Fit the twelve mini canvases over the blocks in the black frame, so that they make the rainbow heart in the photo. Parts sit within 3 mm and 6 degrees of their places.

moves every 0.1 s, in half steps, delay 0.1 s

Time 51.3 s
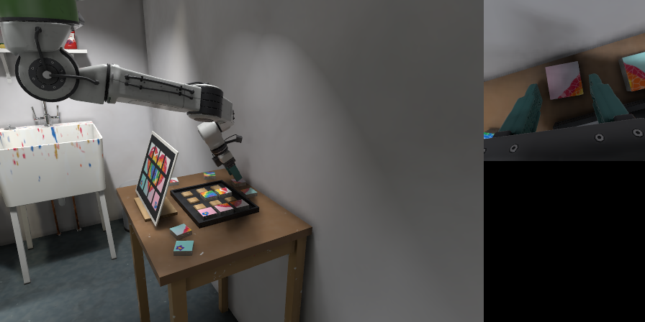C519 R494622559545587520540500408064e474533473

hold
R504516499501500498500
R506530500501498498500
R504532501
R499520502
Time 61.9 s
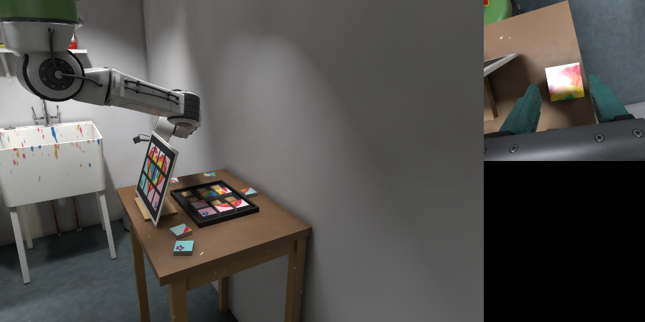C519 R403625554467593483456500590064e455542493

R500526500
R500514500
hold
hold
R500500500500500500477
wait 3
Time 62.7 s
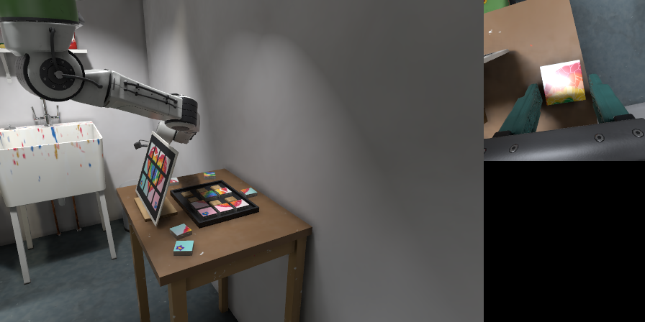C519 R403629554467593483456500590064e453544493

hold
hold
hold
hold
R501494498500500500490
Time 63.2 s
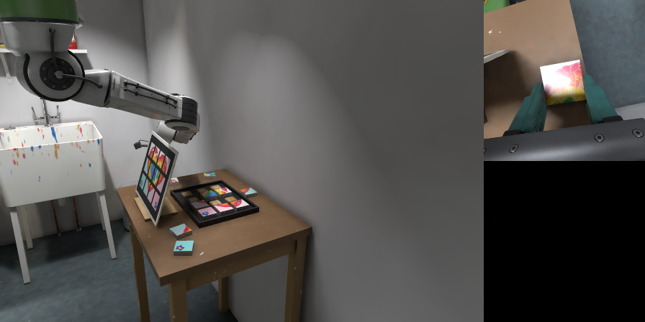C519 R403629554467593483456500590049e453544493

R501472498
R504450501500504500500
R517456505500516500500
R531474507500530500500
R541486504500538500500
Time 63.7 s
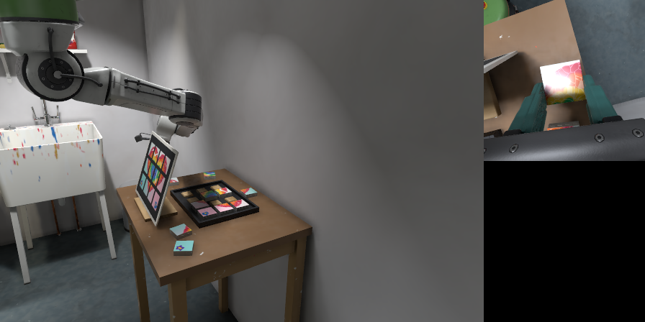C519 R407621555466593487466500594049e458539490

R540488499500540500500
R541490496500540500500
R542492494500540500500
R543492490500540500500
R543492490500540500500e535484458
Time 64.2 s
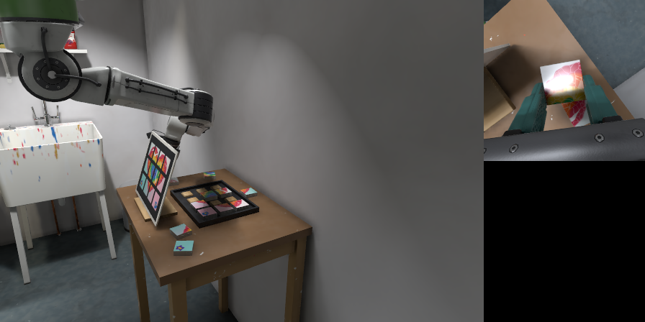C519 R418618553463593501502500600049e468538480

R543492488500540500500
R541494487501540498500
R540494485501538498500
R541494483500538500500
R541496483500540500500
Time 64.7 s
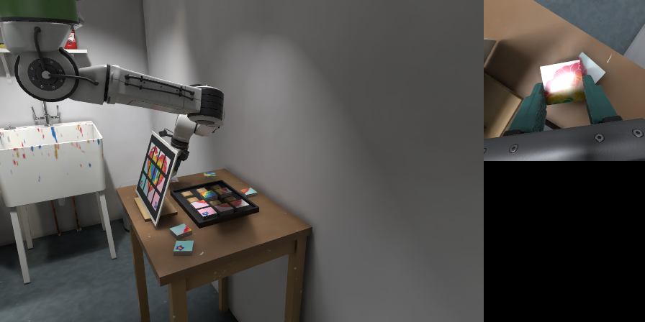C519 R429617550467593514538500593049e476534469

R541496483500540500500
R541496483498538499500
R541496483498538499500
R539496482500540500500
R539496480500540500500
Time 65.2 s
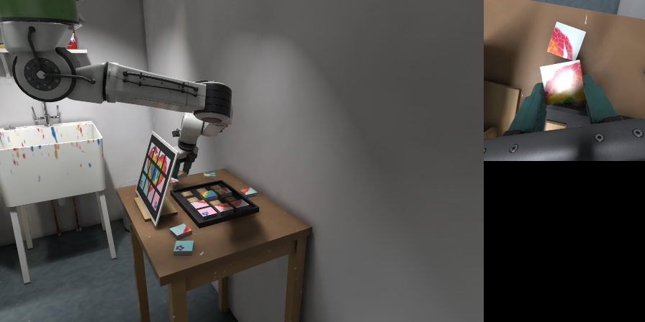C519 R440616545474593524568500573049e481530459

R540496479500540500500
R537498480500540500500
R537498480501540498500
R539498480499538498500
R538498478498538499500
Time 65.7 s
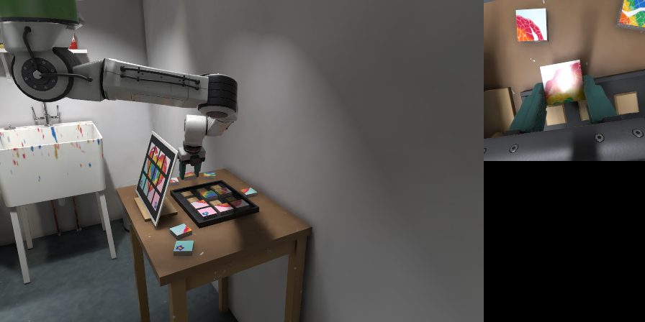C519 R450615540485594532590500544049e485524452

R540498479500540500500
R536498477500540500500
R538500478500540500500
R538500478500540500500
R538500478500540500500
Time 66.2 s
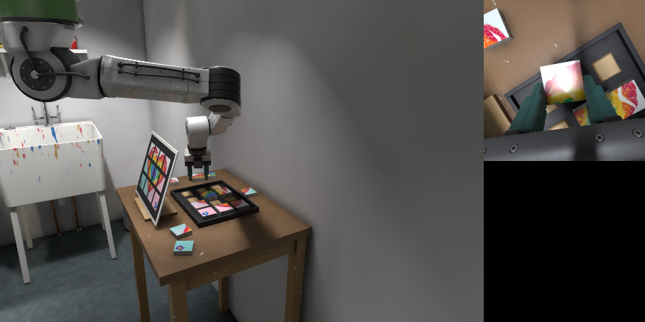C519 R460615534497593535600500509049e487520445

R536500477500540500500
R536502477500540500500
R539502476500540500500
R537502475500540500500
R535502475500540500500
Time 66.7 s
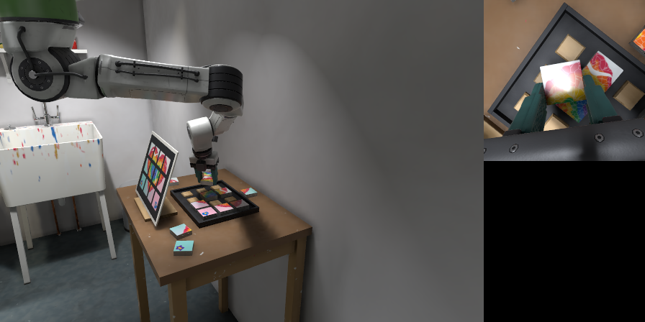C519 R470616528510593534596500472049e488520440

R535504475500540500500
R534504477501540498500
R537504475501540498500
R535504475500538500500
R535506475500538500500
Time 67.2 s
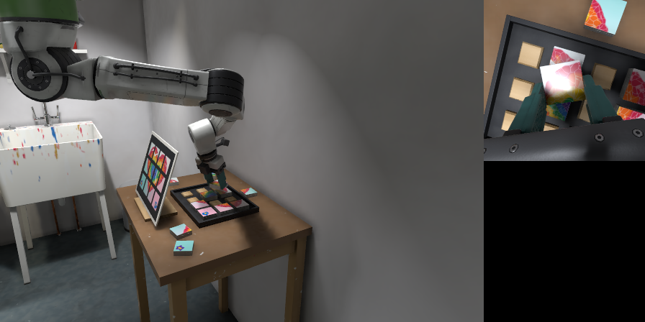C519 R479617522521593529580500440049e488522435

R535508475501540498500
R535508475501540498500
R533508474501540498500
R530508476501536498500
R520506483501524498500
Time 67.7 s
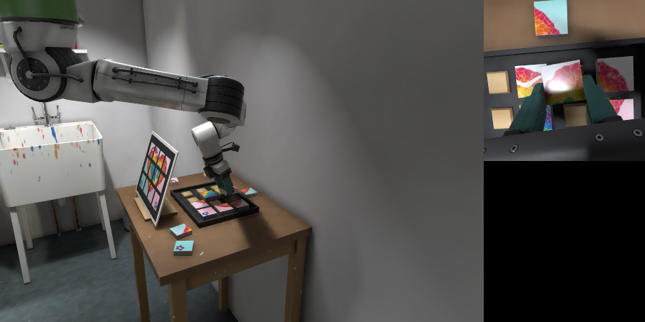C519 R488619515531593520554500416049e488526432

hold
hold
hold
R498512499499498502500
R496524501
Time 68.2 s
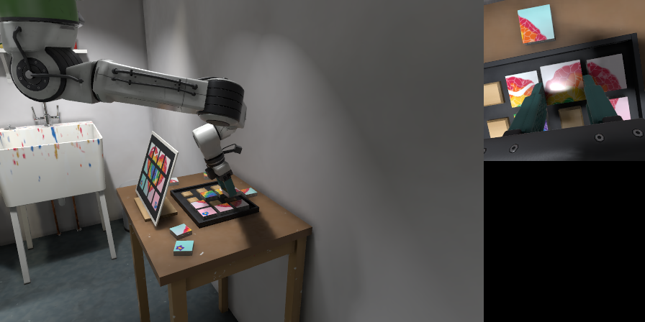C519 R489621514532593519551500414049e488527432

R498528501500498500500
R500522500
R500518500
R498514499
hold
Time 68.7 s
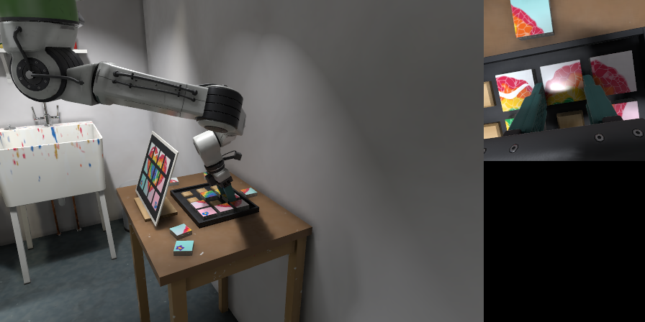C519 R489627515532593519551500414049e487531433

R500502500
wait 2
R500500500500500500510
R500500500500500500503
R500486500
R500460500
R514442517
